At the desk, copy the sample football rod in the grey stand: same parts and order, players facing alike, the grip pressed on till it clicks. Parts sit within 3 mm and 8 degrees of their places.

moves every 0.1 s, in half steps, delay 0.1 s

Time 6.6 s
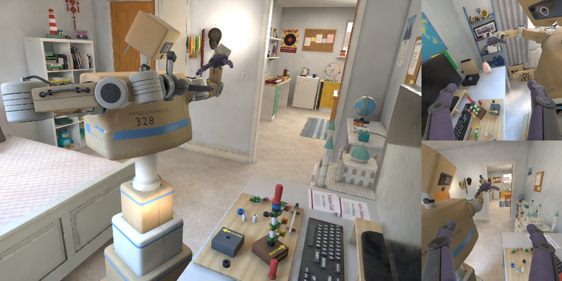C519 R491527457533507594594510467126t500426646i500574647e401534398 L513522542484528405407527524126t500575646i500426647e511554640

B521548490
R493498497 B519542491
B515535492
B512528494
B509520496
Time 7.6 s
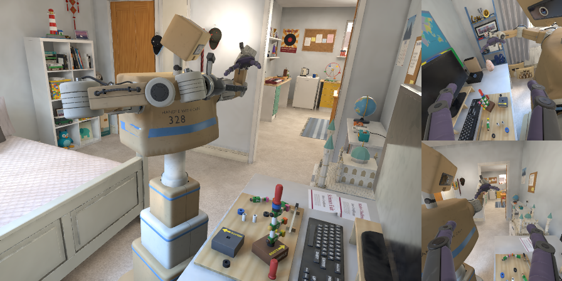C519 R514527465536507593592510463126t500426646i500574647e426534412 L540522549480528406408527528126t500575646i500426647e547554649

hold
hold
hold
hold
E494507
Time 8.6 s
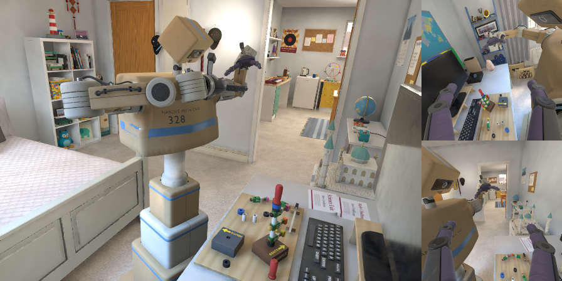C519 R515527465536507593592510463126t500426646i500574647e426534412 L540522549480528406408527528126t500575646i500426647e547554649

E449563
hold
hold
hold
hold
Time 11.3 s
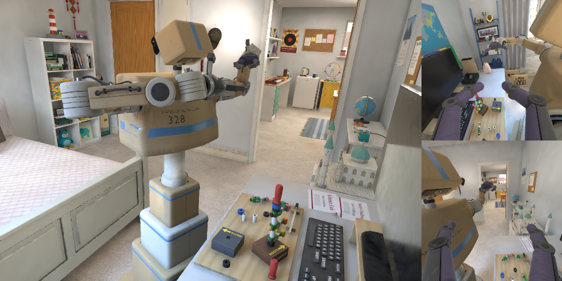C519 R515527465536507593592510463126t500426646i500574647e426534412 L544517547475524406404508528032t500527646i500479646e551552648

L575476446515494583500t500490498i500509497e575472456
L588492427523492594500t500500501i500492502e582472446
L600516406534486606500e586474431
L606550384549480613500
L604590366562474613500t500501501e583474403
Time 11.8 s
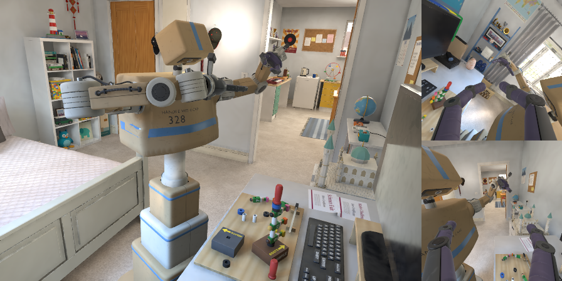C519 R515527465536507593592510463126t500426646i500574647e426534412 L571519524463520409441420507026t500523645i500479646e577543629

L592634360574466610500e576476394
L576674369585458601500e565478385
L559712386594448590500e553484375
L542728418600442571500e541486372
L533732454603438554500e530488370
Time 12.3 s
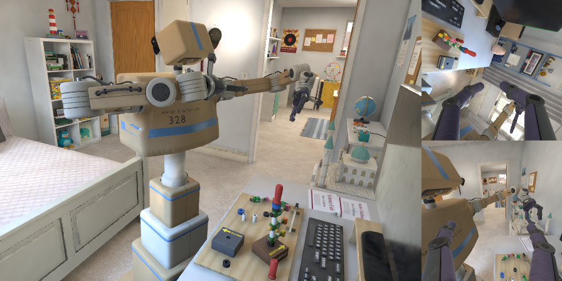C519 R515527465536507593592510463126t500426646i500574647e426534412 L589563494464551422525424439028t500523646i500478646e591539604

L529724489600436536500e516494368
L530698521593436517500e505496380
L533664543583440502500e495498390
L540630555573444489500e489502399
L540592555560452481500e485502414
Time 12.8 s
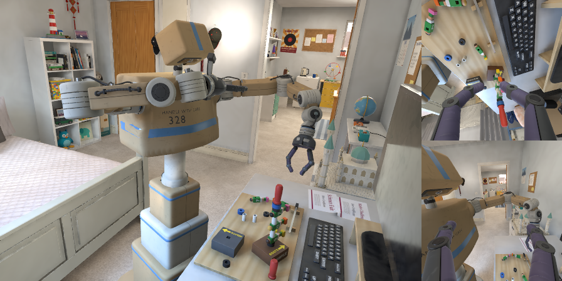C519 R515527465536507593592510463126t500426646i500574647e426534412 L599617497479593468576495435028t500523646i500478646e594538572

L537564552548460478500e481502422
L532538541535472480500
L524522530523482484500
L512510516512490489500
hold
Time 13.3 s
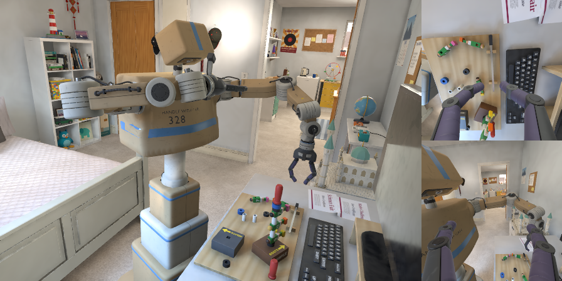C519 R515527465536507593592510463126t500426646i500574647e426534412 L608631509499600499591501458028t500523646i500478646e591539557

hold
hold
L498520501
L500546503
L500568503
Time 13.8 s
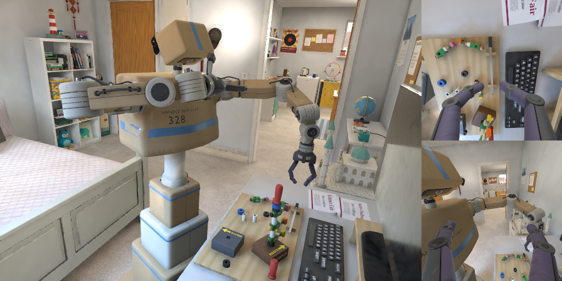C519 R515527465536507593592510463126t500426646i500574647e426534412 L608635509500600500591500459028t500523646i500478646e591540556

L497584502500500500500
L498590504
L500588503
L498574501
L497554502
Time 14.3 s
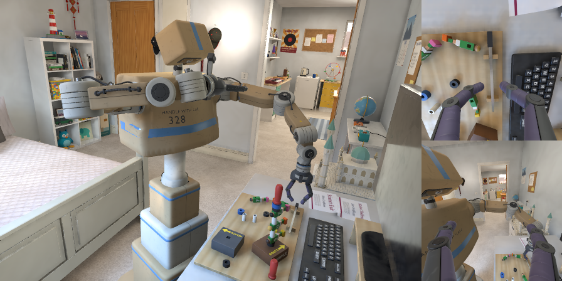C519 R515527465536507593592510463126t500426646i500574647e426534412 L608658509499600501591501459028t500523646i500478646e589555550

L497530502
hold
hold
hold
hold
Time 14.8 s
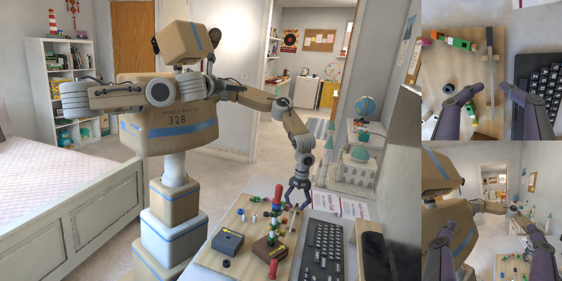C519 R515527465536507593592510463126t500426646i500574647e426534412 L608664509500600500591500459028t500523646i500478646e587561549

L500496503
hold
L498496504
L498496504
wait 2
L498512504
L498528504
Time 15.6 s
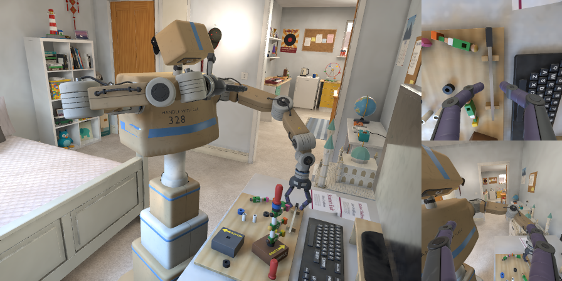C519 R515527465536507593592510463126t500426646i500574647e426534412 L609664509500600500591500459028t500523646i500478646e587560549

L498536504
L498538504
L500530503
L498520501
L497508502
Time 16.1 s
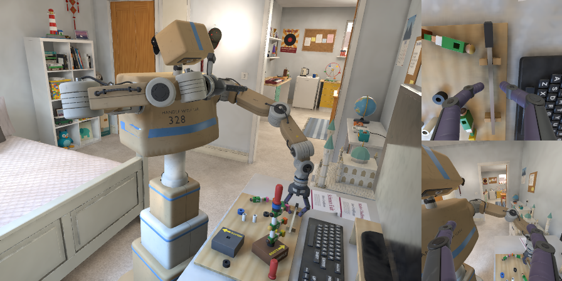C519 R515527465536507593592510463126t500426646i500574647e426534412 L609673510500600500591500459028t500523646i500478646e584568546

L497500502500498500500
hold
hold
Lt500495500i500504500
hold
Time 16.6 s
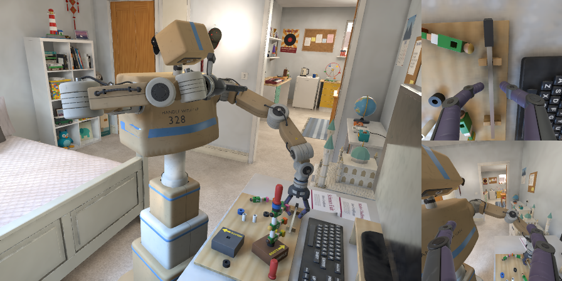C519 R515527465536507593592510463126t500426646i500574647e426534412 L609675510500600500591501459028t500523646i500478646e583569545

Lt500495500i500504500
Lt500495500i500504500
Lt500495500i500504500
Lt500495500i500504500
Lt500495500i500504500
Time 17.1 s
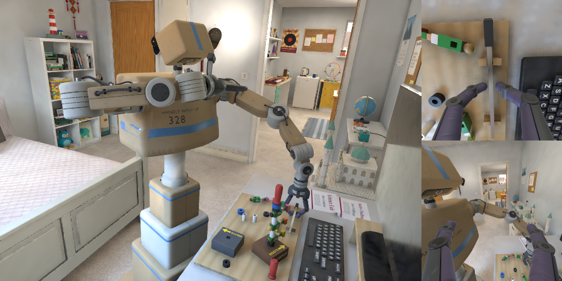C519 R515527465536507593592510463126t500426646i500574647e426534412 L609675510500600500591500459013t500514646i500484646e583569545

Lt500495500i500504500
Lt500495500i500504500
Lt500497500i500504500
Lt500494497i500508497
Lt500483490i500525486
Lt500473482i500538474
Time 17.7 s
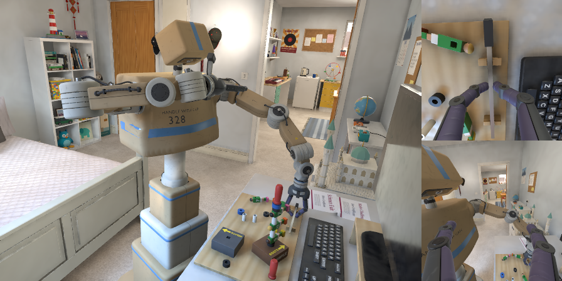C519 R515527465536507593592510463126t500426646i500574647e426534412 L609675510500600500591500459004t500509647i500488647e583569545

Lt500471481i500541471
L498492504
L498476504i500541471
L496460501
L484450492t500473483
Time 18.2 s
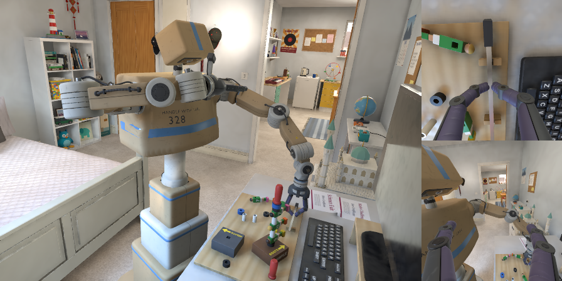C519 R515527465536507593592510463126t500426646i500574647e426534412 L609673510500600500591500459001t500507645i500489646e584568546

L466448477
L447446464495502506500
L432444453489506515500
L426446452486510525500
L424446449483512534500
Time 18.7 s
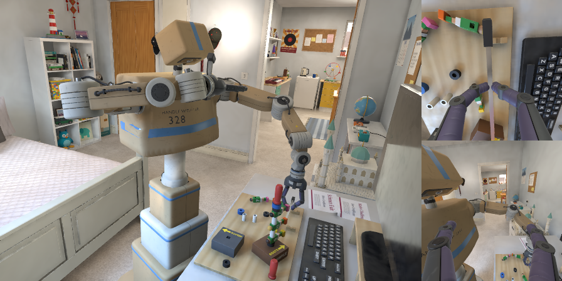C519 R515527465536507593592510463126t500426646i500574647e426534412 L599660502495600496591503458001t500507645i500489646e587559548

L423452452482512540500
L422454453480512544500
L419456452475508547500
L416458452472504550500
L416464455465500547500
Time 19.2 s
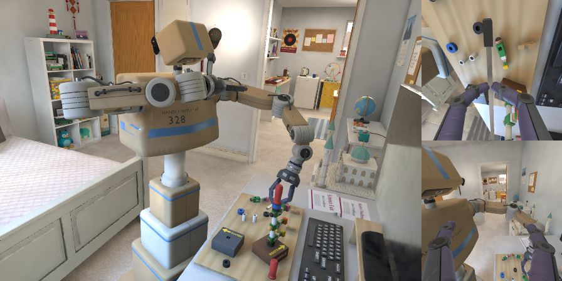C519 R515527465536507593592510463126t500426646i500574647e426534412 L577647487459589481581525447001t500507645i500489646e587558548

L414468456459494542500
L416472459454486535500
L422476463451482528500
L427482466446480521500e490576571
L431488469444478515500
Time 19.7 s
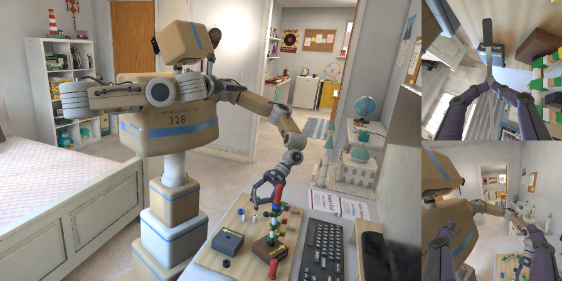C519 R515527465536507593592510463126t500426646i500574647e426534412 L554639474436558450575530441001t500507645i500489646e589572561

L437492471444476511500
L439500473444476508500
L440508474445478505500
L444516476449482505500
L456526483461486504500
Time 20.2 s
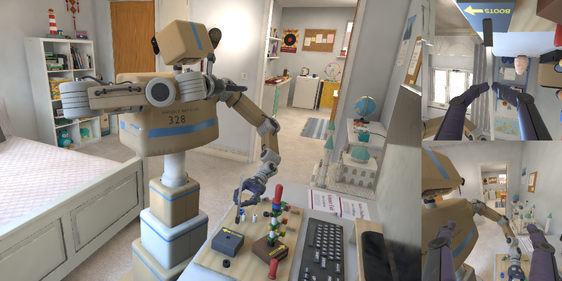C519 R515527465536507593592510463126t500426646i500574647e426534412 L537637465445519419583509446001t500507645i500489646e579594572

L466528487474492504500
L482518496487496502500
hold
hold
hold
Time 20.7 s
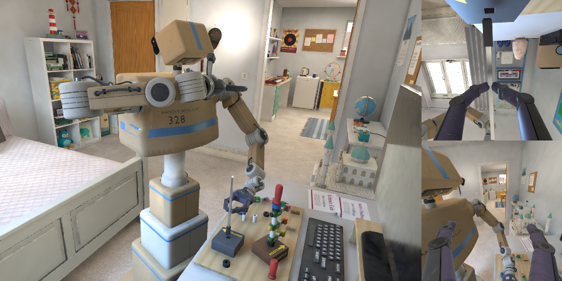C519 R515527465536507593592510463126t500426646i500574647e426534412 L530642462450500413587500450001t500507645i500489646e567605570

L498500501
L500504500500502500500
L502506499
L503506498500502500500
L502508499
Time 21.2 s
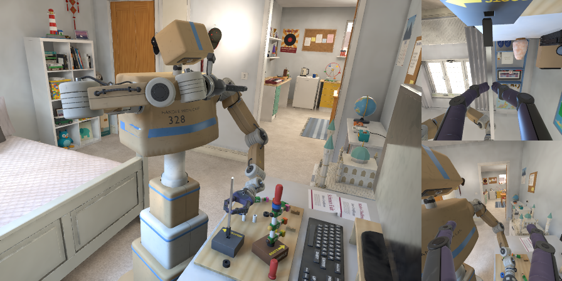C519 R515527465536507593592510463126t500426646i500574647e426534412 L531643462449500414586500449001t500507645i500489646e566605568

L498508501i500541470
L498508504
L500508503
L500508503
L498508501
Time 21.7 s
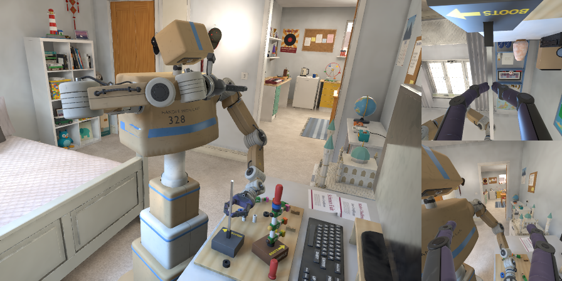C519 R515527465536507593592510463126t500426646i500574647e426534412 L531646461449500414586500449001t500507645i500489646e565606567

L498508501
L498508501
L500510503
L500510503
L500508503
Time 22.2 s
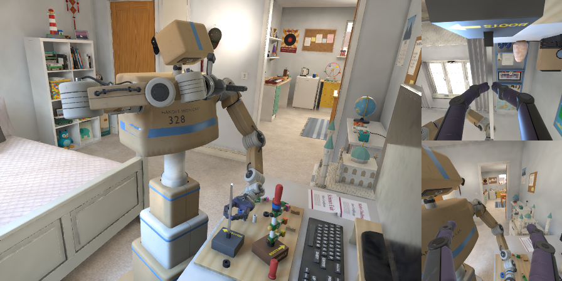C519 R515527465536507593592510463126t500426646i500574647e426534412 L531649461449500414586500449001t500507645i500489646e563607565

L500508503
L500508503
L500510503
L498508501
L498506501
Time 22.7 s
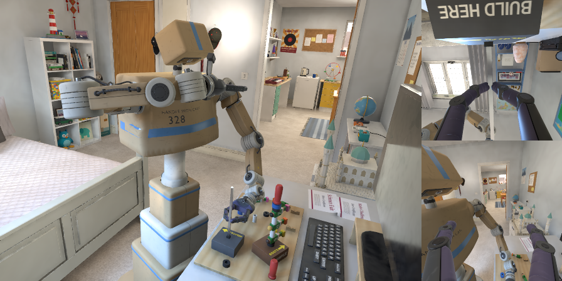C519 R515527465536507593592510463126t500426646i500574647e426534412 L531652461449500414586500449001t500507645i500489646e561608564

hold
hold
R500494500501502509500t500504500i500496500 Lt500478488i500535477
R501494494501504519500t500512500i500488500 Lt500491496i500515493
R502508489503510535500 Lt500501500i500499500
